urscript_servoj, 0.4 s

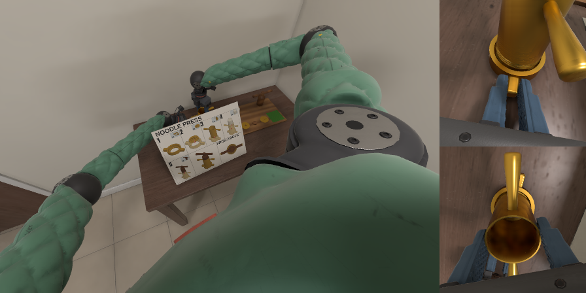R joints 76 66 -102 103 -102 67 -56, 698 -459 105, 0 1 -100, -99 -12 0, 55. L joints 57 -4 -89 55 117 -46 101, 716 -407 17, -28 -77 -57, -94 34 0, 14. Torso joints 819. Base. Head -43 56. Camera 117 -57 785, 40 -38 -84, -68 -73 0
servoj([1.3238, 1.1531, -1.7717, 1.8028, -1.7841, 1.1768, -0.9839]) # right
rq_move(127) # right
servoj([0.9918, -0.0698, -1.5494, 0.9607, 2.0435, -0.8028, 1.7694]) # left
rq_move(224) # left
set_torso([0.819])
set_base([0.000, 0.000, 0.0000])
set_head([-0.7499, 0.9778])

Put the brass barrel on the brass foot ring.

servoj([1.3166, 1.1499, -1.7724, 1.7981, -1.7887, 1.1698, -0.9828]) # right
rq_move(140) # right
servoj([0.9900, -0.0710, -1.5474, 0.9574, 2.0451, -0.8042, 1.7649]) # left
rq_move(255) # left
set_base([0.000, 0.000, 0.0001])
